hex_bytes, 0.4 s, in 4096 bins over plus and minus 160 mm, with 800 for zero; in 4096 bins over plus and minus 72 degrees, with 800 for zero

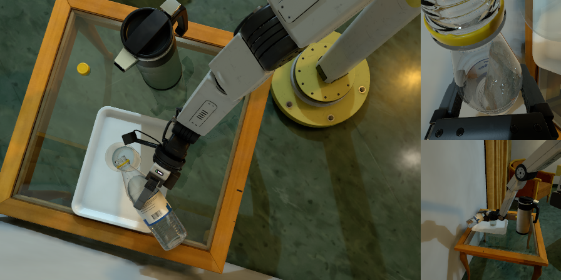R -142 942 -22, -53 32 -78, 9 94 33, 62. Camera 1543, 0 99 11, 100 0 0

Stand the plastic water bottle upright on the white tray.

7CC88F6D776885B65C3DC
